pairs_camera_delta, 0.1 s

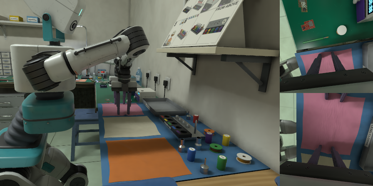R -88 102 980, -4 98 21, 98 0 21, 42. L -129 59 1166, -4 98 22, 98 -1 21, 42. Base. Camera 326, 4 -98 -21

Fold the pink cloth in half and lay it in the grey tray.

R: position x=+0 y=+1 z=+0 grip=-10 | L: position x=+0 y=+2 z=+0 grip=-10
